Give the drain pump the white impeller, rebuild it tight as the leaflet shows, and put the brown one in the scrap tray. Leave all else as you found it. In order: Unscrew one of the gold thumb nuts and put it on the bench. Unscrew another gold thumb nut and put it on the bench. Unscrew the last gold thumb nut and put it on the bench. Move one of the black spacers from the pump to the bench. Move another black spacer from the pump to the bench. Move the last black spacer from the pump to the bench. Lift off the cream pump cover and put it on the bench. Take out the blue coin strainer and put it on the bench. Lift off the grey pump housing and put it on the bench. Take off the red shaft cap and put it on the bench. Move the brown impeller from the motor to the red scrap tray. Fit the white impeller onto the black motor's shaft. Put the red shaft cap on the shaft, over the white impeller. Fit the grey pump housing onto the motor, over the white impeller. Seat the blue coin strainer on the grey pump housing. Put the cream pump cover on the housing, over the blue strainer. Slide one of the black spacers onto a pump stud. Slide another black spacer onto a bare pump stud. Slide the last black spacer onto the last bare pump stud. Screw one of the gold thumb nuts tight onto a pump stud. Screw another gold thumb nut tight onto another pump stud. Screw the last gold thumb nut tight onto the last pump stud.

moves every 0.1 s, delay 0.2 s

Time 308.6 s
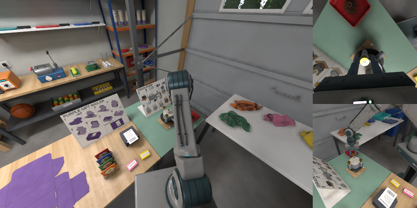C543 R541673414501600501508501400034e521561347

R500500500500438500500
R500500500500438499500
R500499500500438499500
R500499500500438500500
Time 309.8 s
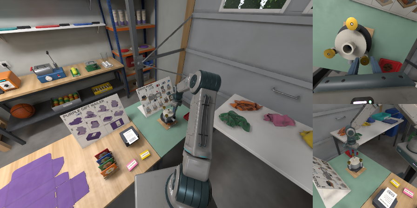C543 R541673414500600501546499589034e547561345

R500500500500500500500
hold
R500500500500503500500
R500500500500522500500
R500500500500543500500
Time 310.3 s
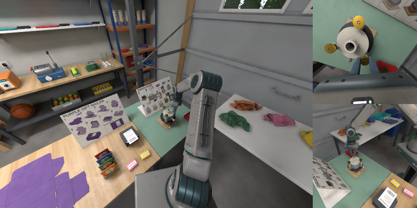C543 R541673414501600501540499592024e548561345

R500501500500557500500
R500501500500560501500
R500501499500560501500
R500501499500560501500
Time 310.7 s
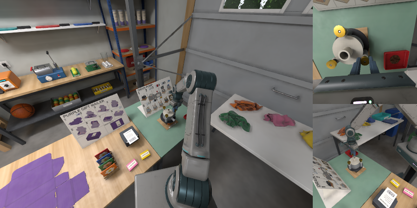C543 R541673414501600501585499552024e543560345

R500501499500560500500
R500501499500560501500
R500501499500560501500
R500501499500559501500
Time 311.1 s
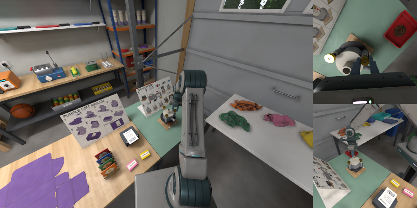C543 R541673414501600501596499471024e535560346

R500501499500550501500e486502502
R500501499500540500500
R500501500500534500500
R500501500500532501500
